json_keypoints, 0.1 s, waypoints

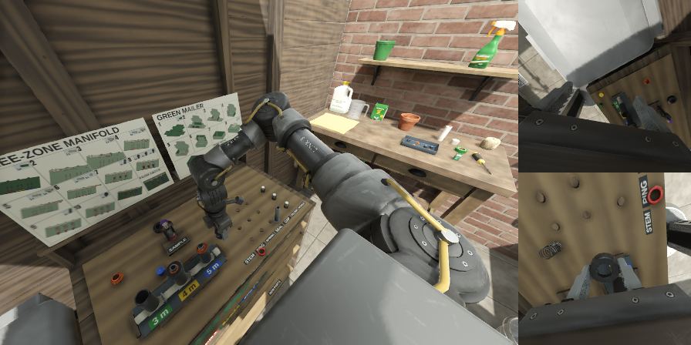R 479 -184 111, 1 1 -100, -100 0 -1, 47. L 441 352 346, 0 0 -100, 80 -60 0, 110. Base. Camera 115 -56 695, 58 -51 -64, -66 -75 0
{"right": {"points": [478.4, -185.0, 231.3, 512.7, -184.2, 111.5, 445.5, -184.4, 111.1]}, "left": {"points": [440.6, 352.1, 465.9, 492.8, 312.7, 346.1, 388.9, 390.9, 345.7]}, "base": [0.0, 0.0, 0.000]}

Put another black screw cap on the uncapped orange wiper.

{"right": {"points": [469.2, -145.8, 294.5, 498.7, -136.1, 174.6, 440.2, -154.6, 174.4]}, "left": {"points": [439.9, 352.6, 466.6, 492.1, 313.2, 346.9, 388.2, 391.4, 346.4]}, "base": [0.0, 0.0, -0.001]}
